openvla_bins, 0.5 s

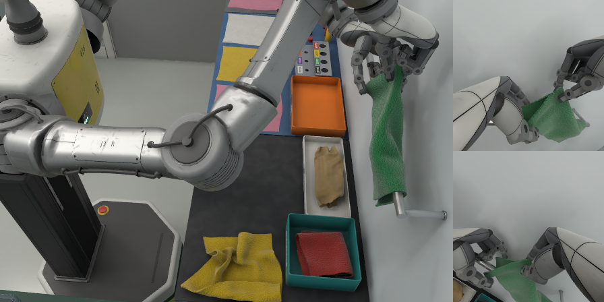R 305 -137 745, 8 67 74, 99 1 -13, 0, tips 17 40 134, 17 59 136, 7 49 68, -11 47 60. L 307 -128 829, 0 98 -19, -100 1 7, 32, tips 13 -17 134, 16 -83 135, 7 -47 80, -11 -43 71. Base. Camera 1036, 0 -64 -77

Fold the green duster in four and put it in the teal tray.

128 128 128 128 128 128 0 128 128 128 128 128 128 128 128 128 128 128 128 128 127 124 128 128 128 53 129 124 128 128 134 128 128 128 123 128 127 124 128 128 128
